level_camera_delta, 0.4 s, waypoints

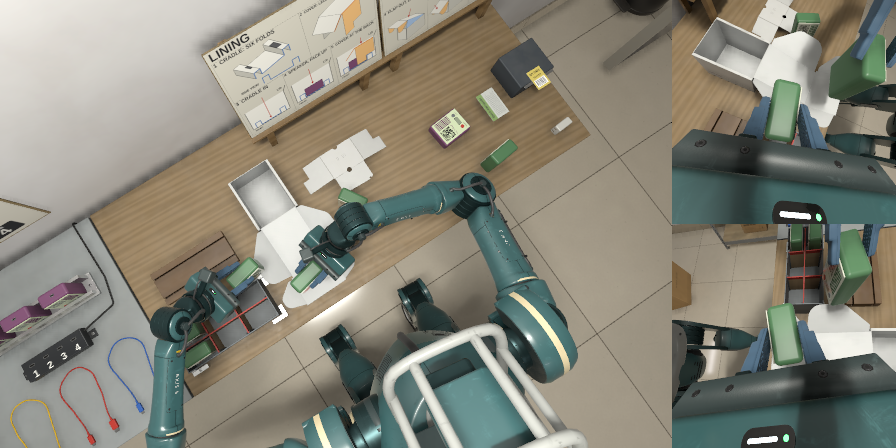R -65 1018 28, -47 73 -49, -72 0 70, 37. L -220 1032 31, 48 73 48, 71 -1 -70, 37. Base. Camera 1267, 0 99 14, 100 0 0

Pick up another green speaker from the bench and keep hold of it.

R500499500500500500463 L500499499500500500464 B502567467
